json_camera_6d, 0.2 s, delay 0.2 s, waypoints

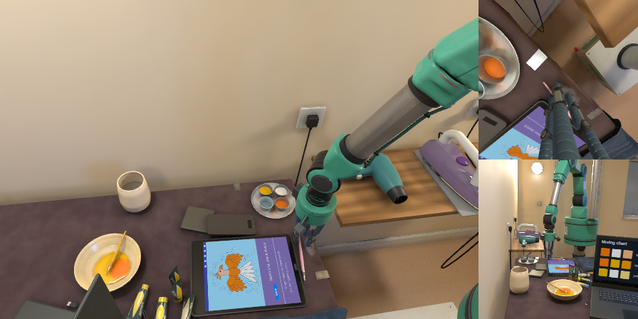R 193 236 997, -5 70 72, 99 -6 13, 28. Camera 880, 5 -70 -72
{"arm": {"position": [0.193, 0.236, 0.997], "rotation": [-0.134, -0.715, 0.686, 0.990, -0.059, 0.131], "gripper": 0.028}}

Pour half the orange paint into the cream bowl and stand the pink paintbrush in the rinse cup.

{"arm": {"position": [0.193, 0.238, 0.998], "rotation": [-0.133, -0.714, 0.687, 0.990, -0.057, 0.132], "gripper": 0.000}}
